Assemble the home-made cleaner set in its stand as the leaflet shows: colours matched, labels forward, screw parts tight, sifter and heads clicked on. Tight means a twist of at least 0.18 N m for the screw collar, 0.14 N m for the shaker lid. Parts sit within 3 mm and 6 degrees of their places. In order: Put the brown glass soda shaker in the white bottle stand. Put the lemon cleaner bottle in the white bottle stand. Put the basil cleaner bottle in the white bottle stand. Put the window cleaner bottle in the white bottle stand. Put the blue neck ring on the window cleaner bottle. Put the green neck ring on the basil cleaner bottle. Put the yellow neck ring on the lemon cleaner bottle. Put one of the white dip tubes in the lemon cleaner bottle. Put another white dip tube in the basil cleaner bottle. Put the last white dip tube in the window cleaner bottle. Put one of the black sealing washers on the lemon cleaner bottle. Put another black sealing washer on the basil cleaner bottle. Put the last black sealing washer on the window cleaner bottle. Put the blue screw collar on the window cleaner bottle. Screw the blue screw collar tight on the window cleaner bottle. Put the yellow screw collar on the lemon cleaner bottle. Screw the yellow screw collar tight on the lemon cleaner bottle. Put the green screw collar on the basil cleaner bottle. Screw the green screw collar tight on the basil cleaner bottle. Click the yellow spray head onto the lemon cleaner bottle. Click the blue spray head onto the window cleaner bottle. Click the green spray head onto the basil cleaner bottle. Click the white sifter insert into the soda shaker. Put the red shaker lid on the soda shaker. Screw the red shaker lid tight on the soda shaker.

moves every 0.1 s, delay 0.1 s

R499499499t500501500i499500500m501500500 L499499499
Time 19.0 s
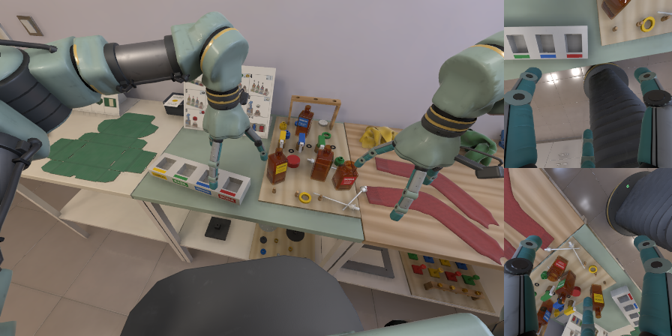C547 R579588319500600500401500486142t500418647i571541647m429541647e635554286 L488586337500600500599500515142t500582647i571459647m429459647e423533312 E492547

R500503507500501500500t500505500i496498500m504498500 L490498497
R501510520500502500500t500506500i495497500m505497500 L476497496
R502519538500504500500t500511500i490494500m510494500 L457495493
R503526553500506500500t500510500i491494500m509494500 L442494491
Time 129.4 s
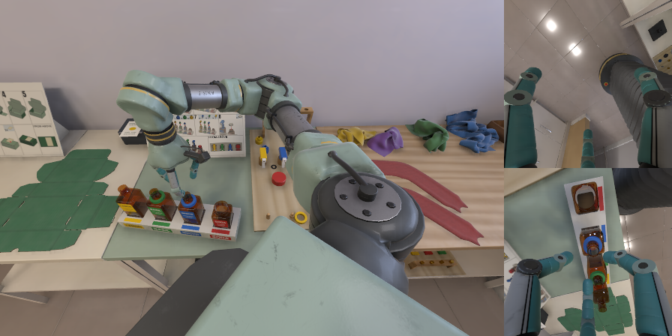C547 R455608333500600500427500431052t500466646i530517646m471517646e515565366 L382580188500600500513500599142t500582647i571459647m429459647e402545126 E448547

Re502492498 L502469499e498472502
Re502492497 L502469500e498473502
Re502491497 L502469500e498472503
Re502490497 L501471500e498472502
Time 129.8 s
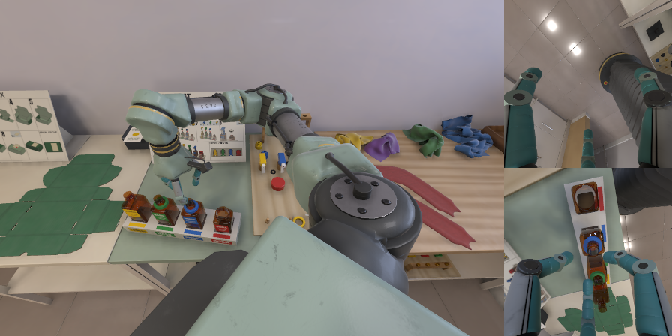C547 R455616333500600500427500431052t500466646i530517646m471517646e516571365 L382579188500600500513500599142t500582647i571459647m429459647e402545126 E448547

Re502491497 L501473500e499473501
Re502491497 L501475500e499475501
Re502492496 L502476500e499476501
Re502490496 L502477500e499476501
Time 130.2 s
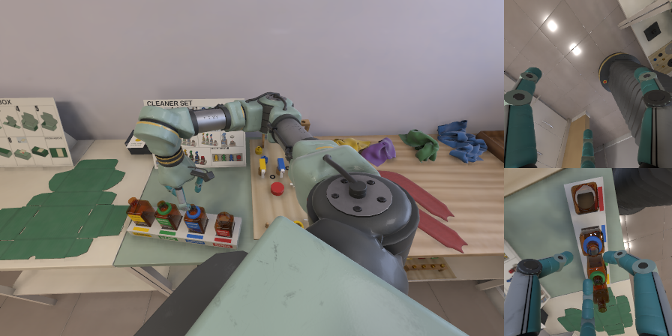C547 R455624333500600500427500431052t500466646i530517646m471517646e517575364 L382578188500600500513500599142t500582647i571459647m429459647e402545126 E448547

R501498500e502490496 L502479500e499476500
Re502490496 L502482499e500478500
L502485499e500483500
L501489499e499488501
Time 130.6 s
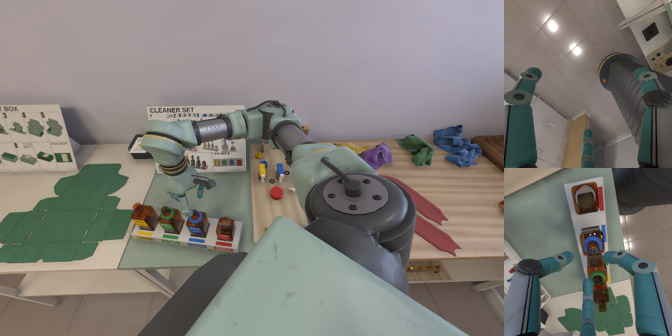C547 R455632333500600500427500431052t500466646i530517646m471517646e518580363 L382580188500600500513500599142t500582647i571459647m429459647e402546126 E448547

L501492500e499492501
hold
hold
hold
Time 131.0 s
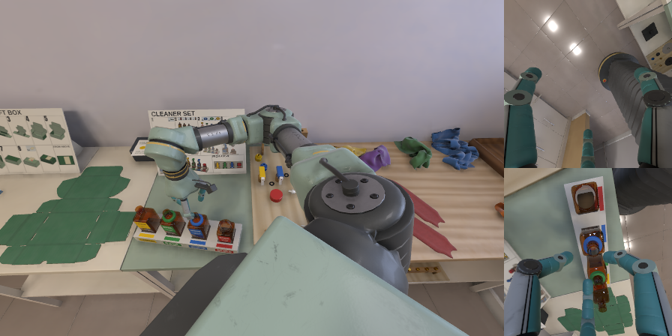C547 R455634333500600500427500431052t500466646i530517646m471517646e519582363 L382580188500600500513500599142t500582647i571459647m429459647e402547126 E448547

L502498500
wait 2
R515503499500496500500
R530508499500491500500t500499500m499501500
R552516499500484500500
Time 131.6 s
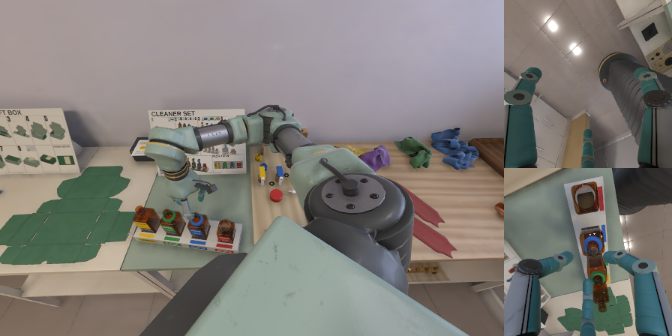C547 R456635333500600500429500430052t500466646i530517646m471517646e522583363 L382580188500600500513500599142t500582647i571459647m429459647e402547126 E448547

R567521500500479500500
R577525499500475500500
R581526499500473500500i501500500
R582526498500473500500
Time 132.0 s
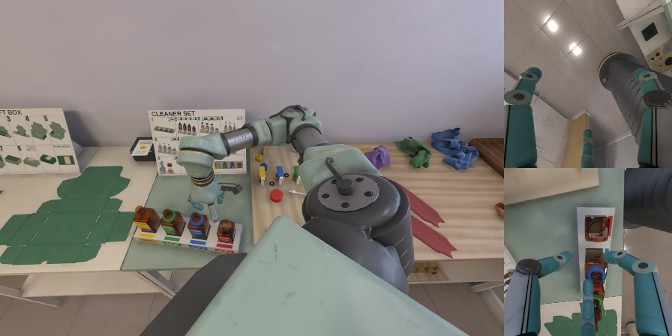C547 R476642333500600500446500416054t500465646i530517646m470518646e543582363 L382580188500600500513500599142t500582647i571459647m429459647e402547126 E448547

R578524498500474500500
R557517498500481500500
R532509499
hold
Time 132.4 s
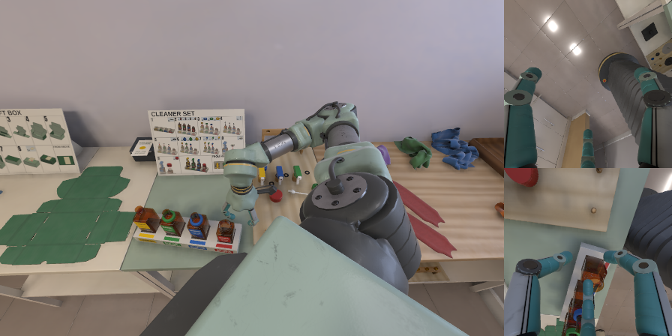C547 R498649333500600500470500405054t500465646i531517646m470518646e562577360 L381580188500600500513500599142t500582647i571459647m429459647e401547126 E448547

hold
hold
hold
hold
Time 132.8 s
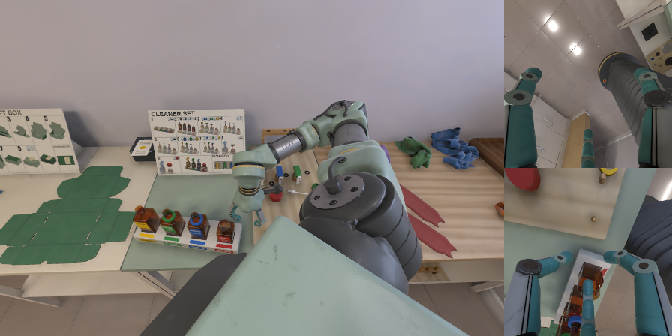C547 R500650333500600500472500404054t500465646i531517646m470518646e564576360 L381580189501600500513500599142t500582647i571459647m429459647e402546126 E448547

Re501508497
Re502513495
Re504518493
Re504519492
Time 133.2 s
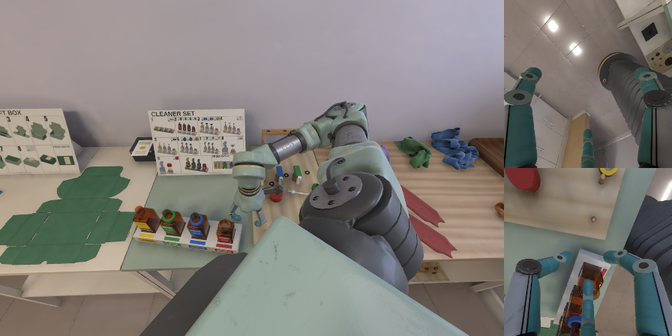C547 R500650333500600500472500404054t500465646i531517646m470518646e564579359 L382580188500600500513500599142t500582647i571459647m429459647e401547126 E448547

Re504520491
Re504521490
Re504521490
Re503523489
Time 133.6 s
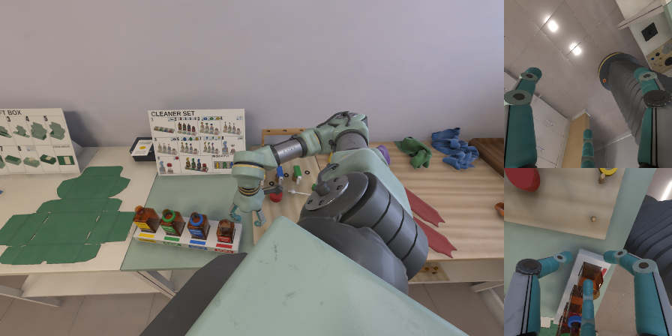C547 R500650333500600500472500404054t500465646i531517646m470518646e566585356 L381580189500600500513500599142t500582647i571459647m429459647e402546126 E448547

Re502524488
Re502522489
hold
hold
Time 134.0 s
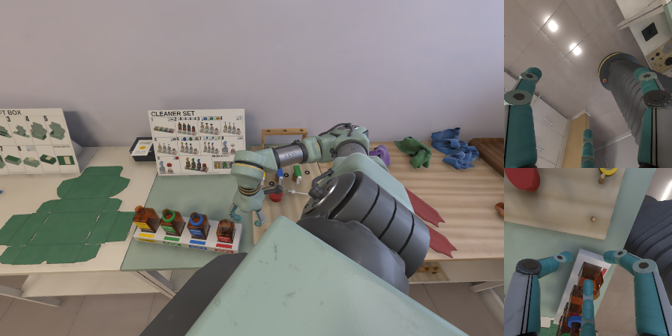C547 R500650333500600500471500404054t500465646i531517646m470518646e568592352 L381580189500600500513500599142t500582647i571459647m429459647e401546126 E448547

hold
hold
R513504499500496500500
R527510499500491500500
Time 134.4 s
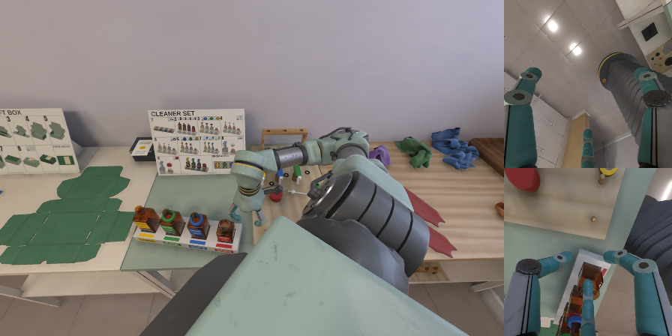C547 R500650333500600500472500404054t500465646i531517646m470518646e568592352 L381580189500600500513500599142t500582647i571459647m429459647e401546126 E448547

R546519499500485500500
R559524499500481500500t500499500i500501500m499500500
R565527499500479500500
R566527499500478500500
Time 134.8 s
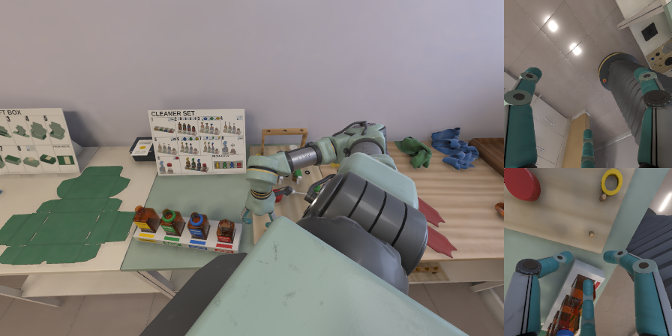C547 R513656333500600500487500401055t500465646i531518646m469518646e581579350 L382580188500600500513500599142t500582647i571459647m429459647e402546126 E448547

R561525499500479500500
R554522498500481500500
R545518498499484500500
R538515498499487500500
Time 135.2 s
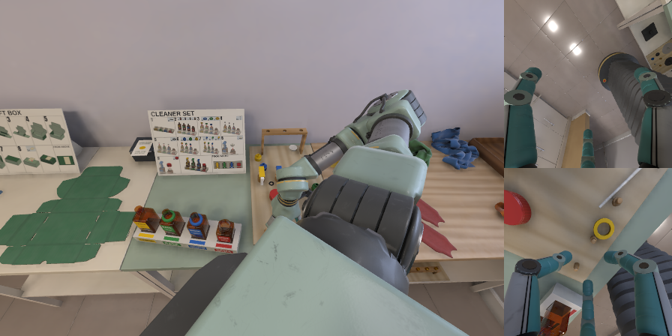C547 R532664333500600500509500400056t500464646i531518646m469518646e584561351 L381580189500600500513500599142t500582647i571459647m429459647e401546126 E448547

R529511499500491500500
R522507499500493500500
R513504499
hold
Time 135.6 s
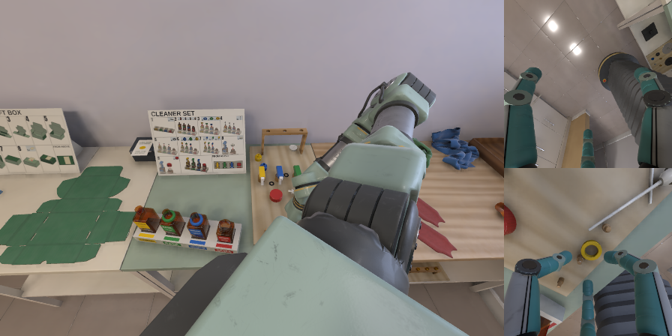C547 R541668333500600500520500402056t500464646i531518646m469518646e584557352 L381580189500600500513500599142t500582647i571459647m429459647e401546126 E448547

hold
R501499499
hold
hold
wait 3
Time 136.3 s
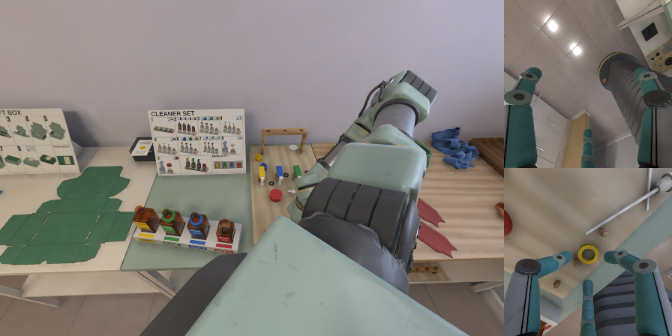C547 R542669333500600500521500402056t500464646i531518646m469518646e584556352 L381580189500600500513500599142t500582647i571459647m429459647e401546126 E448547

hold
R499499499
hold
hold
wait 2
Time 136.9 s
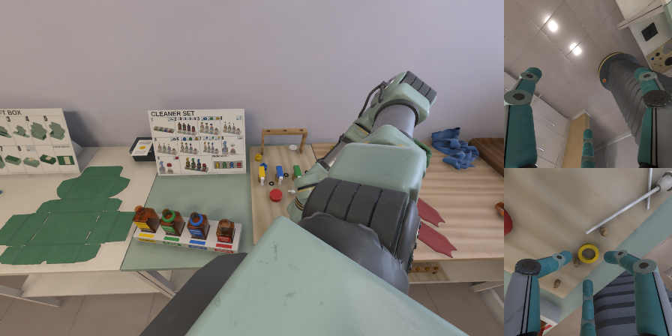C547 R542669333500600500521500402056t500464646i531518646m469518646e584557352 L381580189500600500513500599142t500582647i571459647m429459647e401546126 E448547

R501510499
R502520499
R502528499
R501528499
R501520499
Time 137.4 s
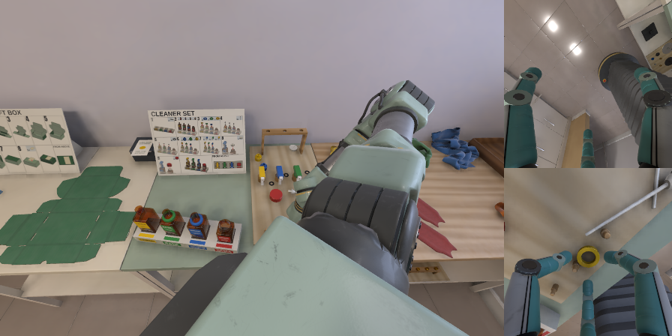C547 R542675333500600500521499402056t500464646i531518646m469518646e586565350 L381580189500600500513500599142t500582647i571459647m429459647e401546126 E448547

hold
hold
hold
Rt500504500i497498500m503499500
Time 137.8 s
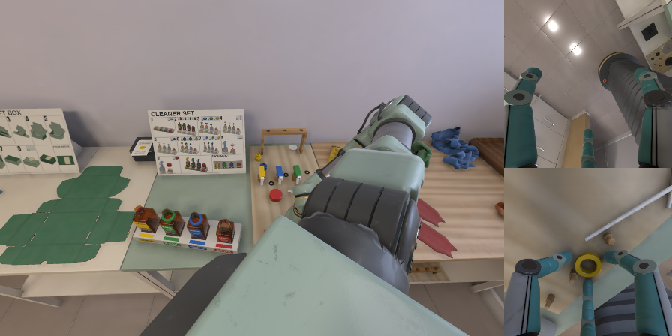C547 R542679333500600500521500402055t500464646i531518646m469518646e587568349 L381580189500600500513500599142t500582647i571459647m429459647e401546126 E448547

Rm504498500
Rt500504500i497498500
Rt500504500i497498500m503498500
Rt500504500i497498500m503498500
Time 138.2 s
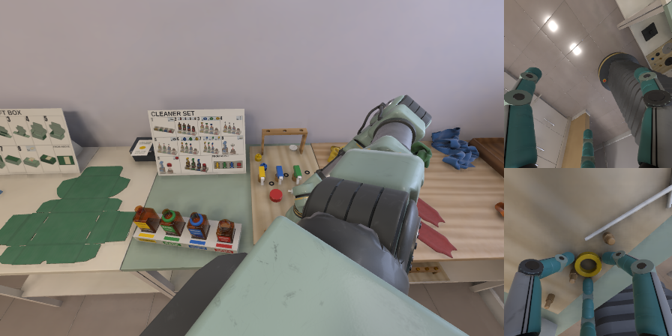C547 R542679333500600500521500402047t500469646i527516646m473516646e587568349 L381580189500600500513500599142t500582647i571459647m429459647e401546126 E448547

Rt500504500i497498500m503498500
Rt500504500i497498500m503498500
Rt500504500i497498500m503498500
Rt500505500i497498500m503498500
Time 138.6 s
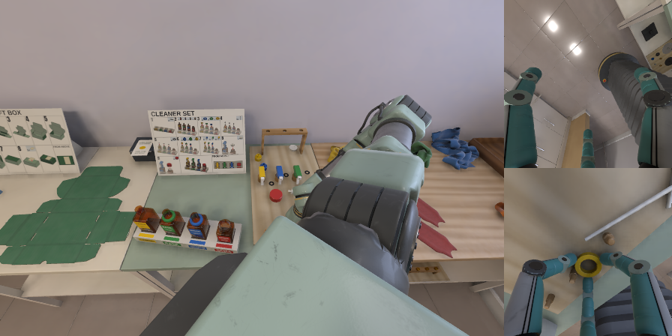C547 R542679333500600500521500402040t500473647i525514646m476514646e587568349 L381580189500600500513500599142t500582647i571459647m429459647e401546126 E448547

R500491499t500499500i501500500m503498500
R499477499t500501500i499499500m500501500
R492461500500502500500t500506498i493495498m506497498
R479450501500506500500t500512496i486492495m511494496
